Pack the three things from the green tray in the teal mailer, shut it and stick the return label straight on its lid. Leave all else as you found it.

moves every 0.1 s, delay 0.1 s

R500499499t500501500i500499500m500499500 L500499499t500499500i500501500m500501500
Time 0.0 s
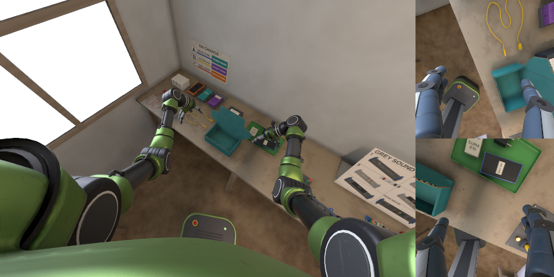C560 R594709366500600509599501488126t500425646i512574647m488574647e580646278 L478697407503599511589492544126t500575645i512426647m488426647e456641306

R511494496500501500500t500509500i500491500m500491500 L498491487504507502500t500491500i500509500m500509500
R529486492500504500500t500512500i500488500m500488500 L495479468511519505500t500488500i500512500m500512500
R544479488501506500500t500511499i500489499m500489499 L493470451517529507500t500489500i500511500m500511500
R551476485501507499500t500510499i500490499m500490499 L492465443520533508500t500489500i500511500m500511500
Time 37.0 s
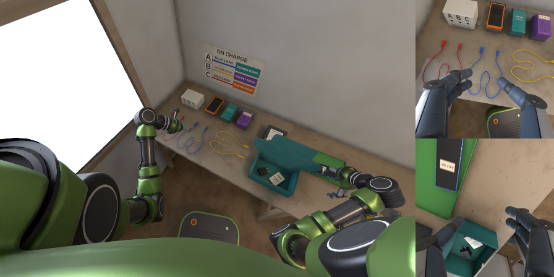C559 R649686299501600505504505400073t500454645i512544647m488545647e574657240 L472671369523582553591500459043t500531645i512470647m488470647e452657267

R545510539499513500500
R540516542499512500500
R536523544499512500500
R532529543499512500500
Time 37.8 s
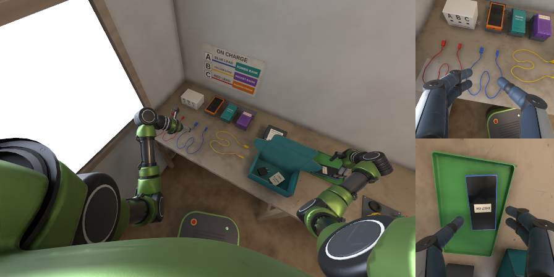C559 R675703326499600500473500404073t500454645i512544647m488545647e599648259 L472671369523582553591500459043t500531645i512470647m488470647e452657267

hold
hold
R498500499500500499500
hold
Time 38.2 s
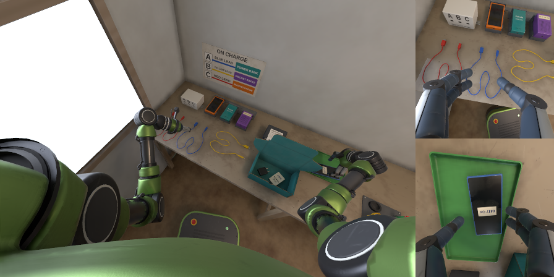C559 R676705327500600500470500405073t500454645i512544647m488545647e600647260 L472671369523582553591500459043t500531645i512470647m488470647e452657267

hold
R499510498
R498519497
R498523497
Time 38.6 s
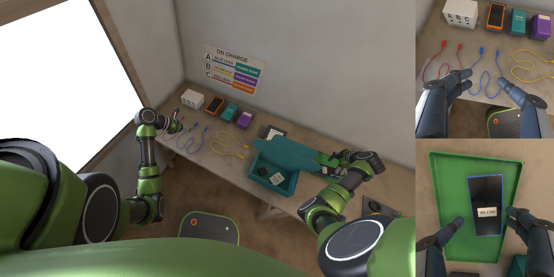C559 R675707327500600500470500405073t500454645i512544647m488545647e599647260 L472671369523582553591500459043t500531645i512470647m488470647e452657267

R499520499
R499514499
R499510500
R499505501
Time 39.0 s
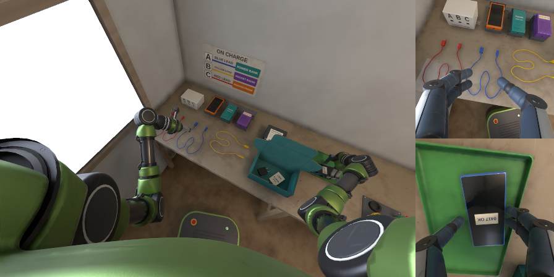C559 R675714326500600500470500405073t500454645i512545647m488545647e600647260 L472671369523582553591500459043t500531645i512470647m488470647e452657267

R500502502
hold
hold
Ri500499499
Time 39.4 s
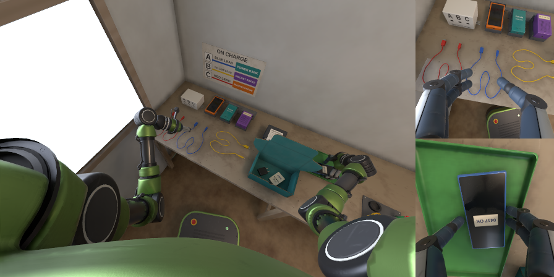C559 R675716327500600500470500405074t500454645i512545646m488545647e600646261 L472671369523582553591500459043t500531645i512470647m488470647e452657267

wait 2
R500494500
R501490499t500498501i500502501m500501500
R500492499
R499497498t500498500
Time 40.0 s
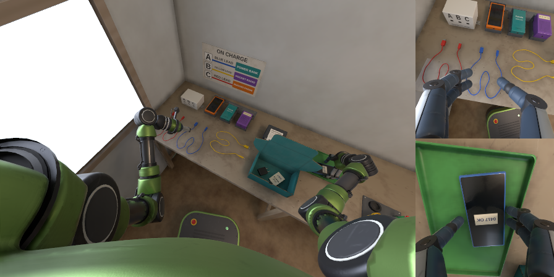C559 R676714327500600500470500405076t500453646i512546646m488545647e600646261 L472671369523582553591500459043t500531645i512470647m488470647e452657267

R498501500m500501500
R500502503
R500503503
R500504502
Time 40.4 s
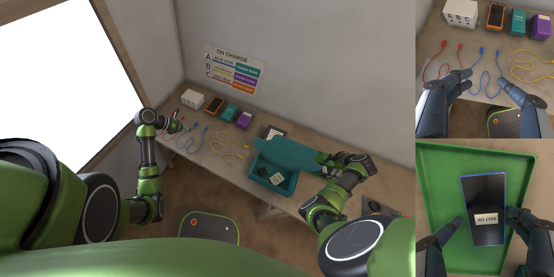C559 R676714328500600500470500405078t500452645i512547647m488546647e600646261 L472671369523582553591500459043t500531645i512470647m488470647e452657267

R499504500
R499504500
hold
Ri500499500
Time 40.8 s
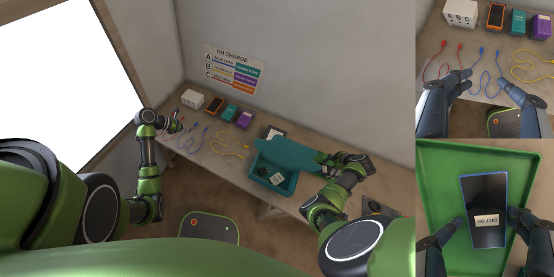C559 R676716328500600500470500405078t500452645i512548647m488547647e601646262 L472671369523582553591500459043t500531645i512470647m488470647e452657267

hold
Rt500505500i500496500m500496500
Ri500495500m500495500
Rt500505500m500499500
Rt500505500i500495500
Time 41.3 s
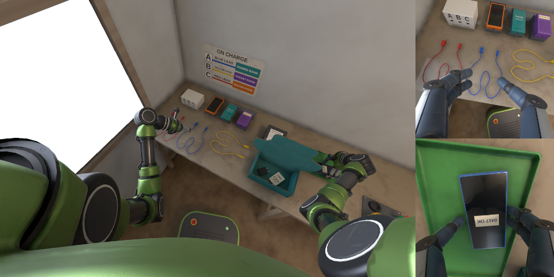C559 R676716328500600499470500405073t500456645i512546646m488546646e601646262 L472671369523582553591500459043t500531645i512470647m488470647e452657267

Rt500505500i500495500m500501500
Rt500505500
Rt500501500i500499500m500499500
Rt500506499i500494500m500494500
Rt500511499i500490500m500489500
Rt500515498i500487500m500487500
hold
Rt500515498i500485499m500486499
R499502499
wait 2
R499495499
R499485498
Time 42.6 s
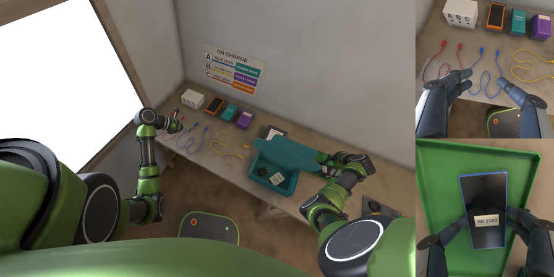C559 R676716328500600500470500405067t500461645i512545646m488545646e601646262 L472671369523582553591500459043t500531645i512470647m488470647e452657267

R499470494501499499500
R497457488
R492451476500499500500
R489451465500498501500
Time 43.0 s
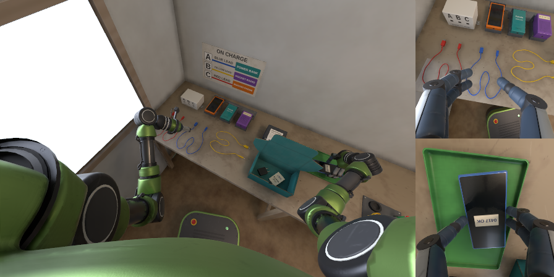C559 R675706325501600501471501404066t500461645i512544646m488544646e598648258 L472671369523582552591500459043t500531645i512470647m488470647e452657266

R483456456
R479462452500498502500
R472468451500498502500
R466473452500498502500
